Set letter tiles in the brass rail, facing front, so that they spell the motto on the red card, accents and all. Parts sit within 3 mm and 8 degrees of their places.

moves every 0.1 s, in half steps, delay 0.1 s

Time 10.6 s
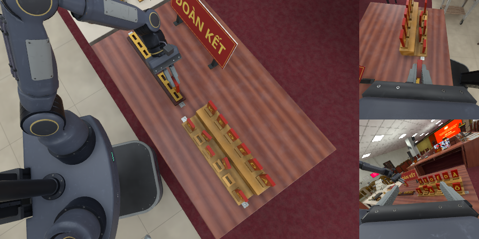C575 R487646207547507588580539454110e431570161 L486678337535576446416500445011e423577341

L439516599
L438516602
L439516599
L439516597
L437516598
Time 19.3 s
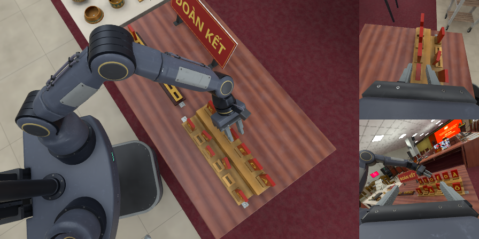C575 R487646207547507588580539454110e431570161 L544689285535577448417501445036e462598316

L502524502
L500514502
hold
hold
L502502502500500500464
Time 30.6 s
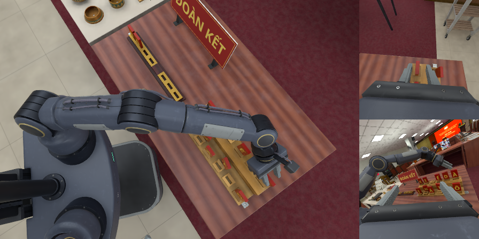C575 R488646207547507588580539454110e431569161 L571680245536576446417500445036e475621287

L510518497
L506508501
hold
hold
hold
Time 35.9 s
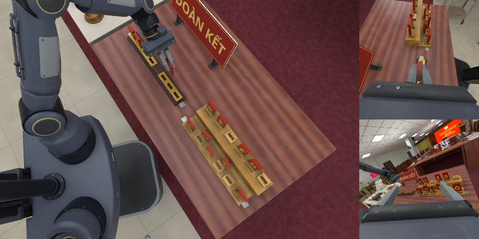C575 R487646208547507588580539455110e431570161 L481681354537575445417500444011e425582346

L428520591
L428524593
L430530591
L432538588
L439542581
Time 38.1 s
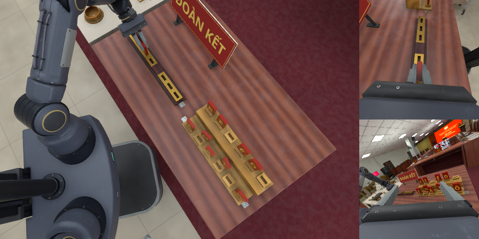C575 R487646208547507588580539454110e431570161 L454703387537575446417500444011e423604366

L502514502
L502514502
L503512504498500502525
hold
L500508502
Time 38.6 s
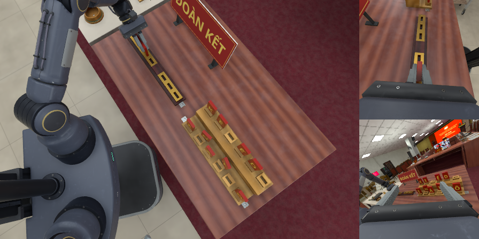C575 R487646207547507588580539454110e431570161 L454705387536575445417499444011e424606367

L500508502
hold
L503502504
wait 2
L511490490500498500500
L522478473
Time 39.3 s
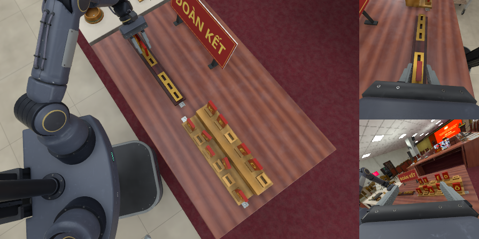C575 R487646208547507588580539454110e431570161 L454705387536575445417499444036e424606367

L537468450502498500500
L547468435502496500500
L557470419
L564476410500496502500
L566482408
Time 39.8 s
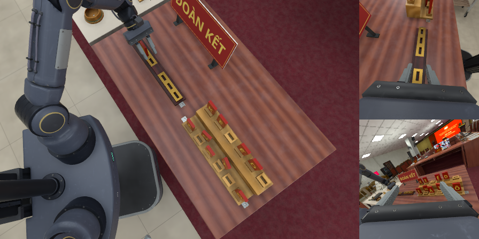C575 R487646207547507588580539454110e431570161 L465697371538576447419500442036e426592356

L566486406500496502500
L565490404500496500500
L567492404500496500500
L568494406500496500500
L567496404500496500500e520476453
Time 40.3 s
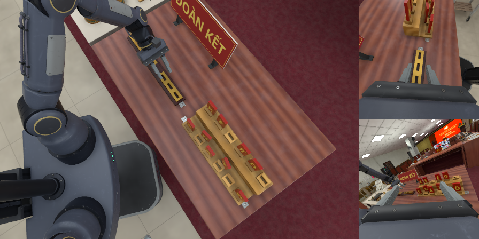C575 R487646208547507588580539454110e431570161 L482693346539577449421500439036e429584346

L566496406500496500500e522480455
L566496406500496502500
L567496404500496502500
L567498404500496500500
L568498406500496500500
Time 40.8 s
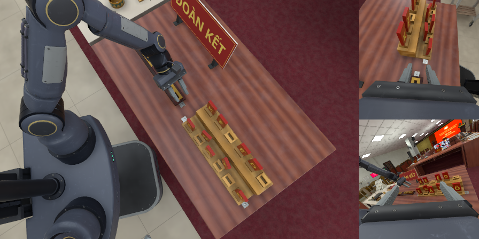C575 R487646207547507588580539454110e431570161 L497692323540578451423500437036e435582337

L569500403500496500500
L567502404502496500500
L562504412502496500500
L554508424500496500500
L546514437500496500500
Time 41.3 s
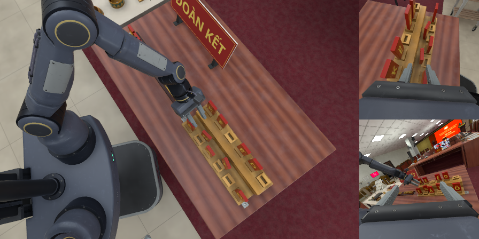C575 R488646207547507588580539454110e431570161 L513692298541578454425500434036e445583326

L532520457500496500500
L521520475500496500500
L509514495
L504506499500498500500
L503504504
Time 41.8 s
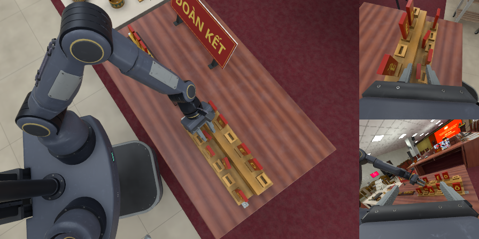C575 R487646207547507588580539454110e431569161 L521696287542579455427500432036e452586320

hold
hold
L501514504
L501526504
L501534504500498502500
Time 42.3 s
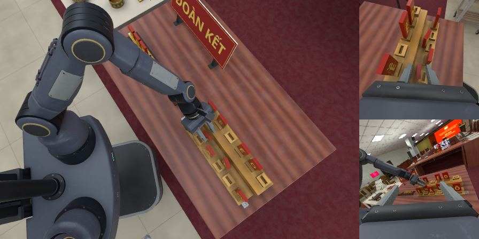C575 R487646207547507588580539454110e431570161 L520698288543579456428500431036e453588322

L500532502
L501526504
L500520502
hold
L500506502
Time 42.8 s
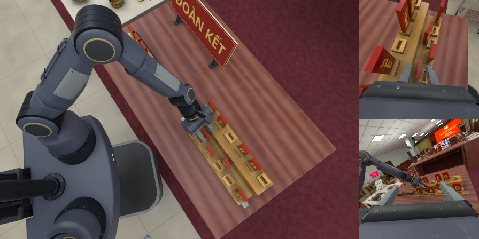C575 R487646207547507588580539454110e431570161 L520703288542579456428500431036e455592324

hold
L501502504500500500464
hold
L502502502
hold
hold
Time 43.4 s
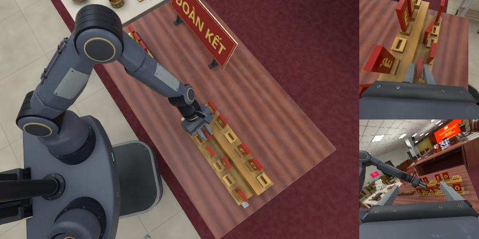C575 R487646207547507588580539454110e431570161 L520703288543579456428500431012e455592324

hold
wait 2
L503486504
L503464504
L501438504
L495422509
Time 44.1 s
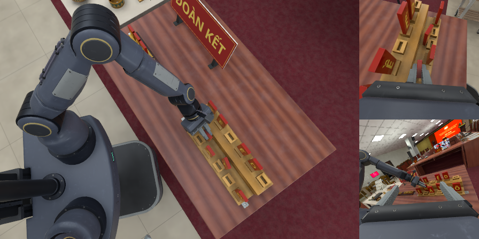C575 R487646207547507588580539454110e431570161 L520698288543579456428500431011e452587321

L484412529
L469416551
L456436573500502500500
L446460586500504500500
L441486595500506500500
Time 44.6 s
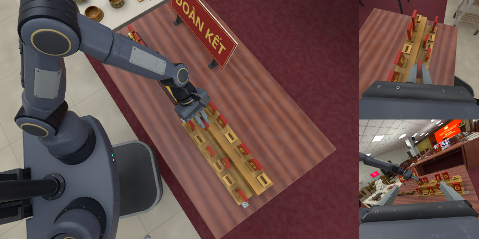C575 R487646207547507588580539455110e431570161 L513678299543579456428501431011e435574322

L439500597498506502500
L441510597500506502500
L439516599500508500500
L439520595500508500500
L439520595500506500500
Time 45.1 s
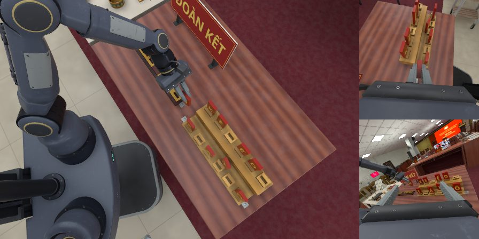C575 R487646207547507588580539454110e431570161 L496679323540579453424501435011e428574332

L439520597500506502500
L439520597500508502500
L439522597500508500500
L439522595500506500500
L439524597500506500500
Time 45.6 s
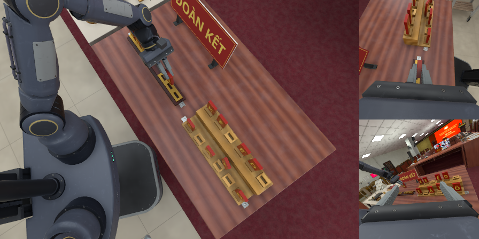C575 R487646207547507588580539454110e431570161 L480683348537579451420501440011e425579342

L441526595500506502500
L442530593500506500500e503530536
L444534591500504500500
L452536577
L461538564
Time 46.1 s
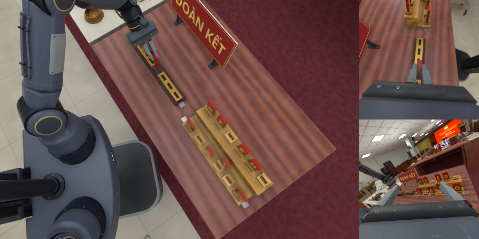C575 R487646207547507588580539454110e431570161 L465690371535579449417500444011e427589353

L478538542
L491536521
L499526508
L501514504
hold
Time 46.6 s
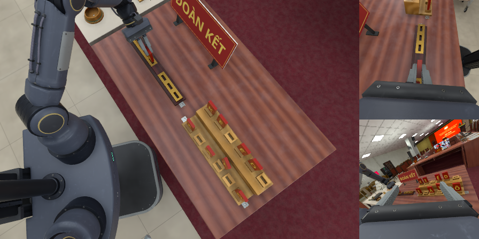C575 R488646207547507588580539454110e431570161 L460698378535579449417500444011e427595358

L502504502
hold
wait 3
L501506504
L501508504
L501512504
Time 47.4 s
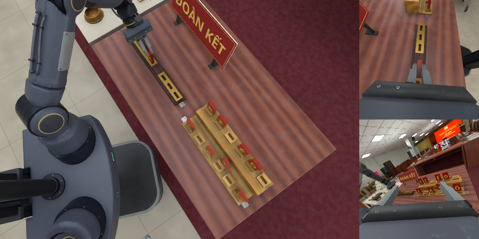C575 R487646207547507588580539454110e431570161 L460698378535579449417500444011e428596358

L503514504
L503514504
L503514504
L500514502
L500514502
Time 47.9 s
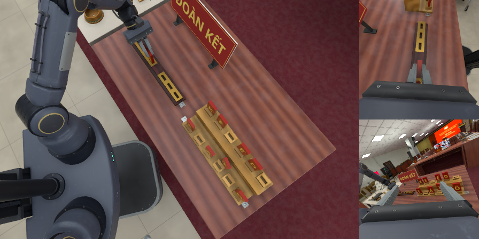C575 R487646208547507588580539454110e431570161 L460701378535579450417500444011e428597359

L503514504
L503514504498500500525
hold
hold
hold
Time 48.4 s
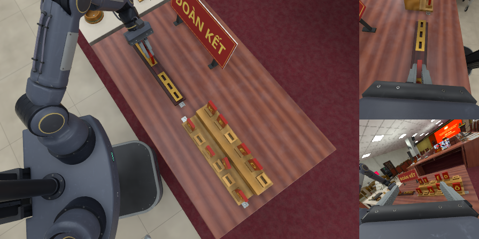C575 R487646207547507588580539454110e431570161 L460703378535579449417500444012e429599360

hold
hold
hold
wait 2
L509490491
L521476477
